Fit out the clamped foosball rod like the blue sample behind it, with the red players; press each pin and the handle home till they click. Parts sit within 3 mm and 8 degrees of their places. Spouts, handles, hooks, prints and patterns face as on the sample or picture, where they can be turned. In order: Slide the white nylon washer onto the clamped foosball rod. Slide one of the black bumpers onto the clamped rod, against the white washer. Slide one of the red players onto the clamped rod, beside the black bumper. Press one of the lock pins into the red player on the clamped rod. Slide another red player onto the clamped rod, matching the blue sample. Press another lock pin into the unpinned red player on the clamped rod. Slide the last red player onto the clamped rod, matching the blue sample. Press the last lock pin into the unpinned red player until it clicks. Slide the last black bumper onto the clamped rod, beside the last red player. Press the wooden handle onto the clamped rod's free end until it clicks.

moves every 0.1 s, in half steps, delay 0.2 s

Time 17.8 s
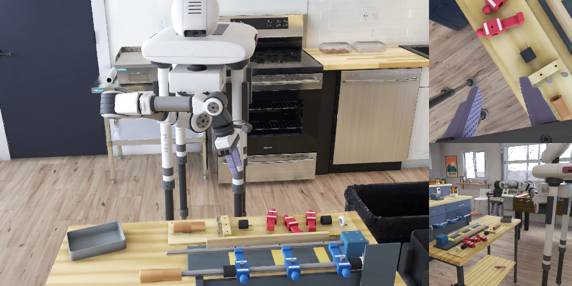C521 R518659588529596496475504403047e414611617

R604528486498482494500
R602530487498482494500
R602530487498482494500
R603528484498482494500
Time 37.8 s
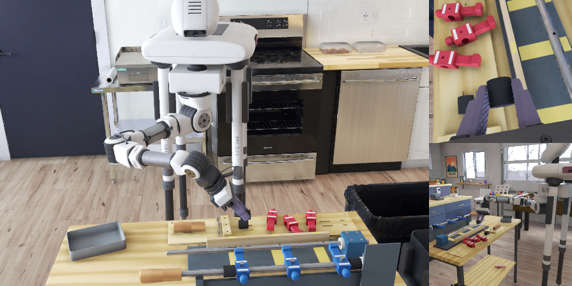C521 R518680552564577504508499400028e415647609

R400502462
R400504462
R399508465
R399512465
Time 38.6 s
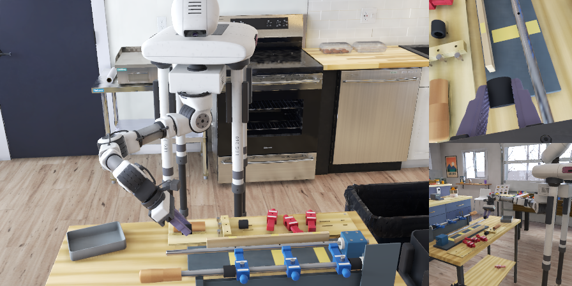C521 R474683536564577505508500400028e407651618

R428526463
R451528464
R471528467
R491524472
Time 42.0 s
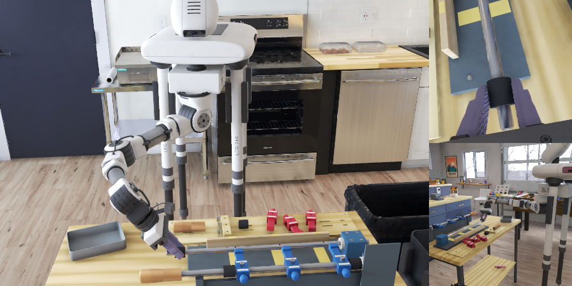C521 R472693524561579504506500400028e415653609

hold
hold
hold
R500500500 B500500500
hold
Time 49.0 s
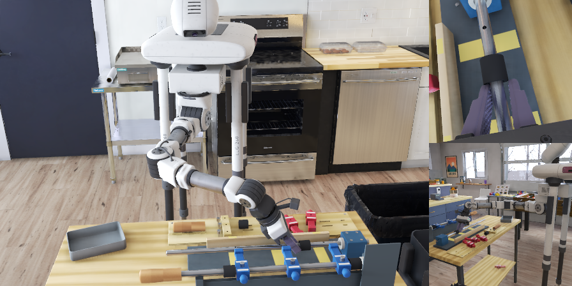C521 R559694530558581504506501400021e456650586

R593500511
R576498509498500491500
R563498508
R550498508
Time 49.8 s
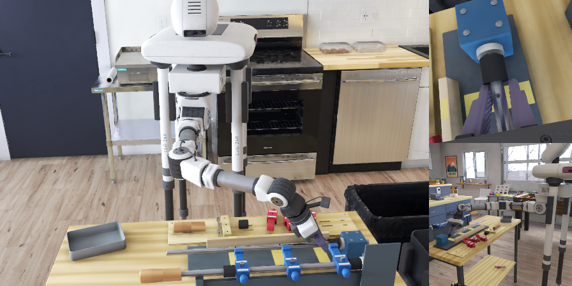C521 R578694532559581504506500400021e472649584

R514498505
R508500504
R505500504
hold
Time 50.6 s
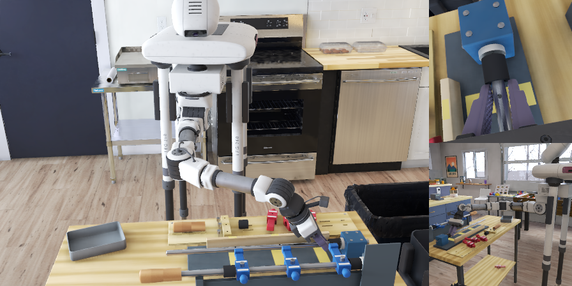C521 R579694532561579503506499400020e470650584

R503492500500500500525
R500484500
R497476502499498498500
R494470505497494500500
R490468510495486504500
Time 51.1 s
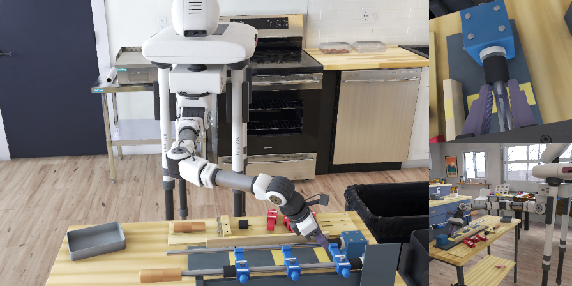C521 R578692532561579503506499400028e470649584

R487472517492478506500
R486482525489468508500
R484492529487460509500
R485502533484456512500
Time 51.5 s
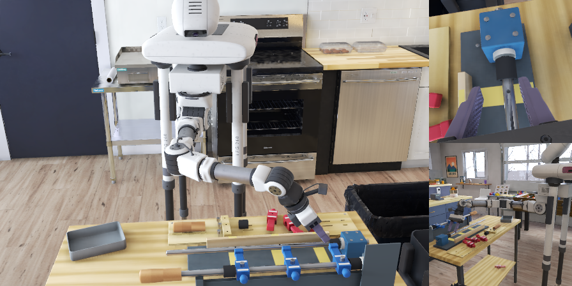C521 R576685535558581507519495402045e469646584

R484506536482454513500
R486508538482452513500
R484508536485450513500
R483508535485450513500
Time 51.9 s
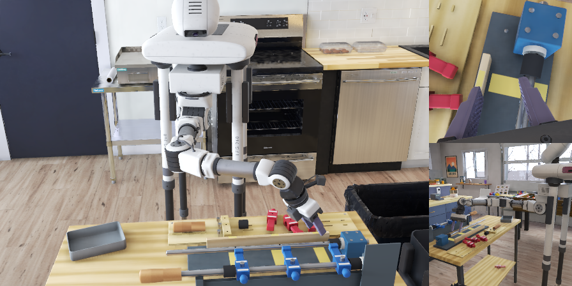C521 R572686543545588515555486418045e470643584

R483506535482452513500
R483506535482452513500
R483506535482452513500
R485506533482452513500
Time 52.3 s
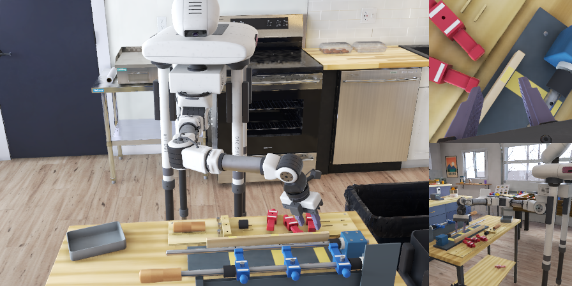C521 R569687551530594517582484446045e471640584

R485506533484452512500
R482508533484452512500
R484506532482452513500
R485504531482452513500
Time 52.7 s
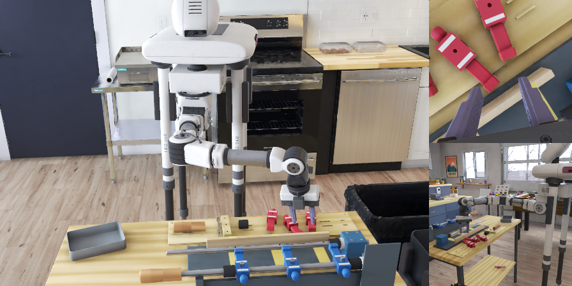C521 R565689558515598513597487481045e472637584

R487504529484454512500
R486506525488462511500
R490504520490470510500
R493502515492478506500
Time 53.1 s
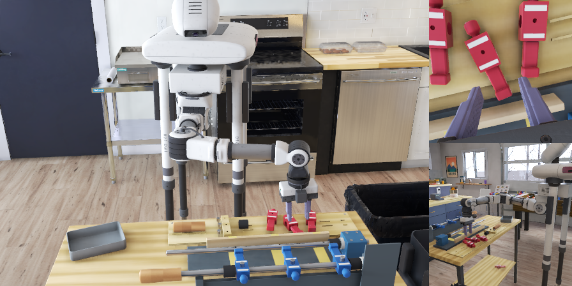C521 R562690564505600505599495512045e472634584

R497500510495486504500
R498500504498492501500
hold
R500502500500500500500
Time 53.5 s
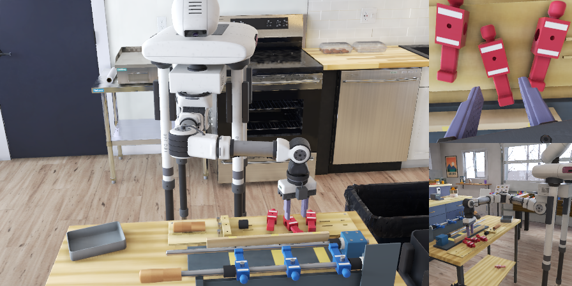C521 R561690567500600500596500527045e472632584

hold
R500500500
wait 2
R498508501
R498520501
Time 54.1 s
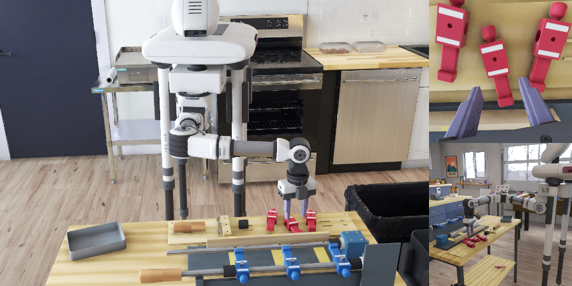C521 R561690567500600500596500527045e472632584

R500532503498500501500
R500540503
R500540503
R498534501
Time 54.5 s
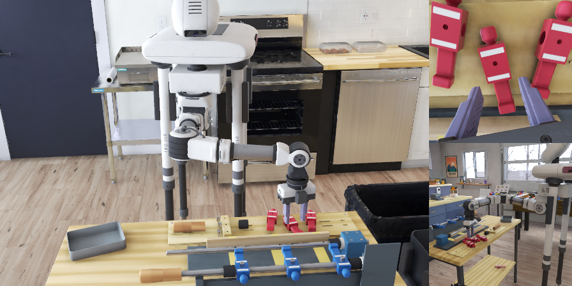C521 R561695567499600499596501527045e472634584

R500522500
R500514500
hold
hold
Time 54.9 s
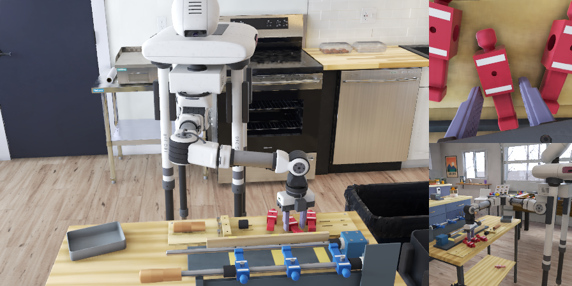C521 R561702567499600499596501527045e472637584

R500500500
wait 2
R500500500500502500479
hold
R499500498500500500500
hold
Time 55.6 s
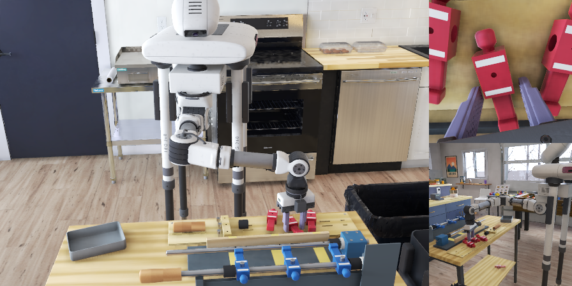C521 R561702567499600499596501526045e472637584

hold
hold
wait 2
R500494500500500500490
R500486500
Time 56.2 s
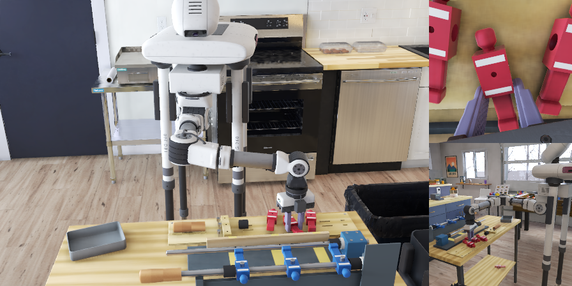C521 R560702567499600499596501527031e472637584

R496474498500504500500
R490460497500510500500
R475446493500520500500
R462438488500532500500
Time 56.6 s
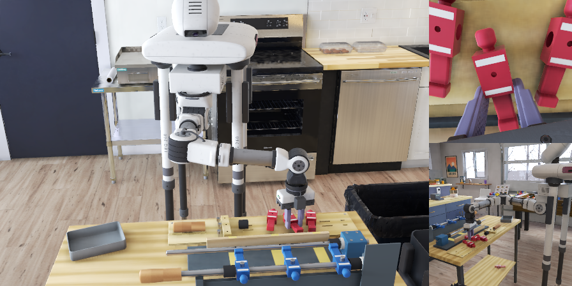C521 R560697567499600499597501523031e471634584

R444438484500548500500
R433440483500558500500
R425446479500564503500
R422452478500568503500
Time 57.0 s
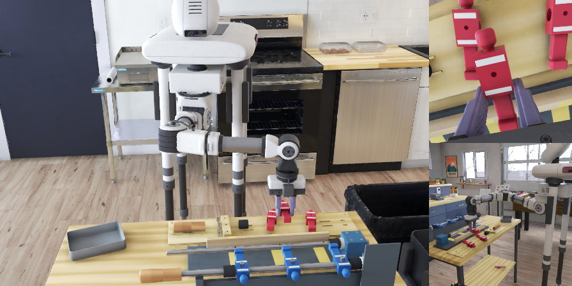C521 R548683564500600499600500490031e460627586

R422458478500570500500
R419464478500570500500
R419472478501568502500
R421478477500568503500
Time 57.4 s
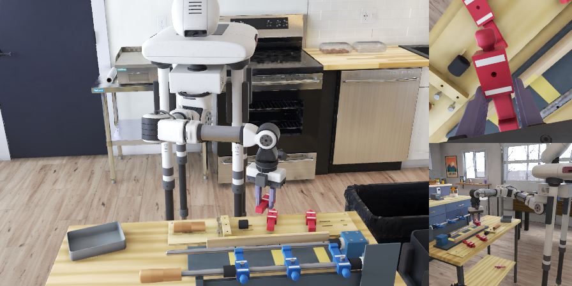C521 R533675559499600499585500447031e450621590

R422486478498570501500
R422490478498570501500
R420494479500568500500
R419496478500568500500
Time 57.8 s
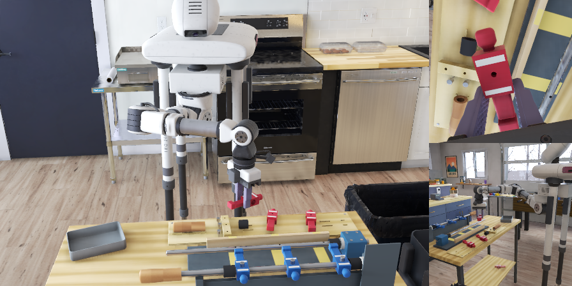C521 R514670554498600499541500409031e436616598

R419498478501570502500
R422498478501570502500
R422502478500568503500
R422506478500568503500
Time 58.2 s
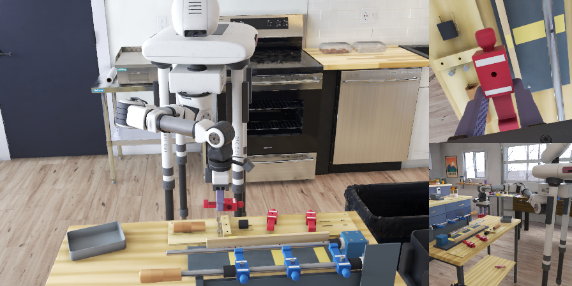C521 R496670549498600501490501401031e427613605

R421512477500568500500
R419518478500568500500
R420526479500570503500
R423532480500570503500
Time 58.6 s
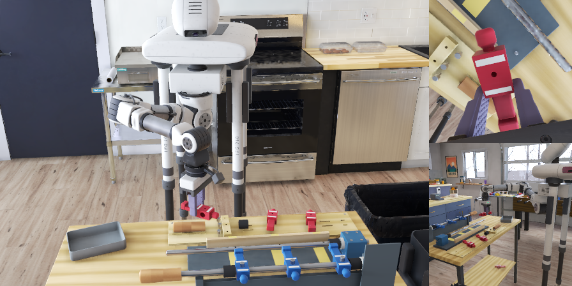C521 R479672544498600502442501418031e420613611

R422538478501568502500
R422544478500568500500
R429548475498562501500
R440548472500554503500
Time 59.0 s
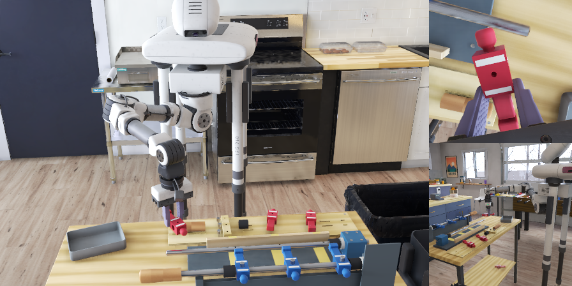C521 R464679540498600504412500453031e416614614

R459546471501540502500
R477540472500528500500
R495530476498516501500
R506520481498506501500
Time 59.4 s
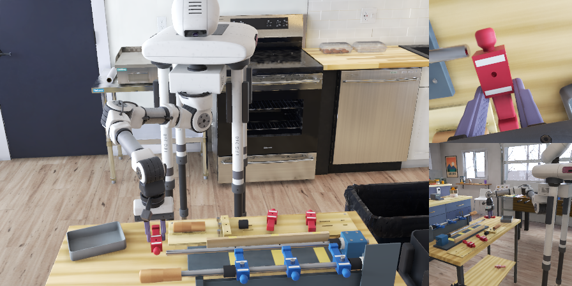C521 R452690533499600504401500490031e415620613

R511510487
R510506493
hold
hold
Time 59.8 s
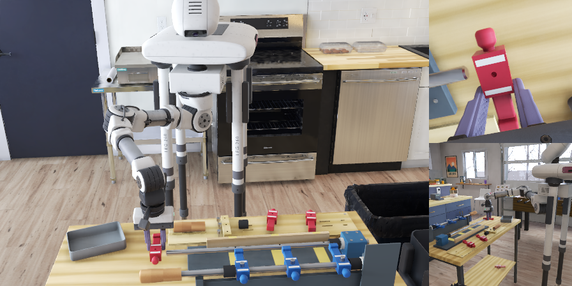C521 R453693530499600504400499492031e417622610

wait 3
R502500499
R503500498
R509498498
R512498499502500499500
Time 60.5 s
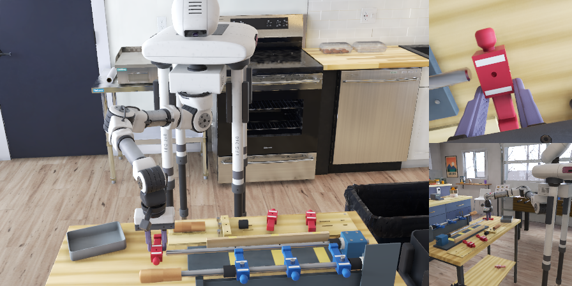C521 R454693530499600503400499492031e417622610

R514498499
R516500501
R521500502
R530500500
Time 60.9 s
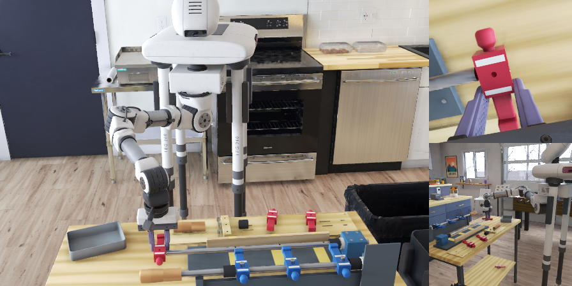C521 R457693530499600504400500492031e418622608

R546500501
R561498505
R576498506
R589500506
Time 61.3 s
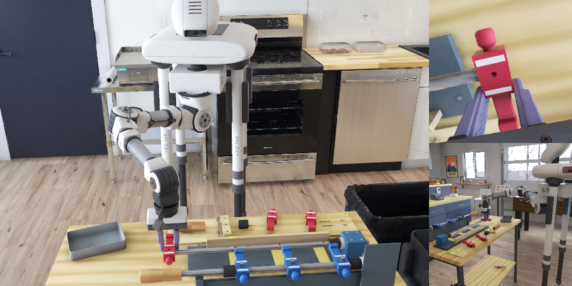C521 R466693530499600504400500492031e422622606

R596500506
R599500506
R600500508
R600500508
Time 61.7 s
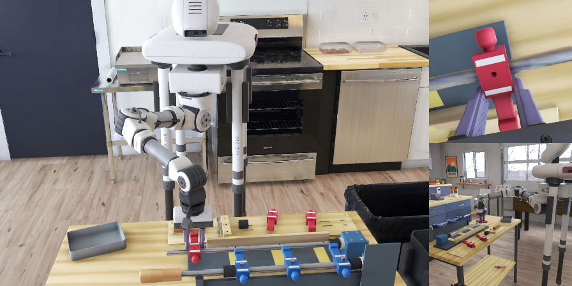C521 R484693532499600504400500492031e428621601

R600500508
R599500506
R599500506
R601500505
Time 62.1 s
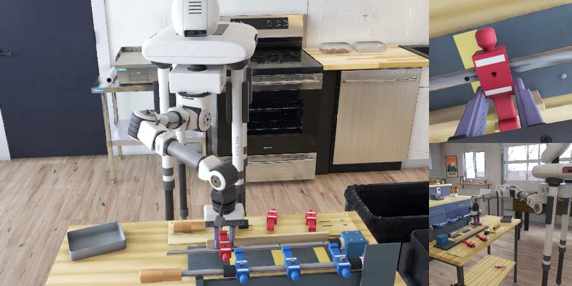C521 R506693534499600504400500492031e440621594

R602500507
R599500506
R599500506
R599498506
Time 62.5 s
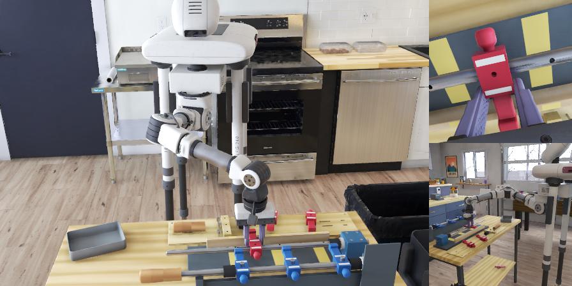C521 R528693535500600504400500492031e455622588

R601500505
R601500505
R598500505
R592500504497500500500
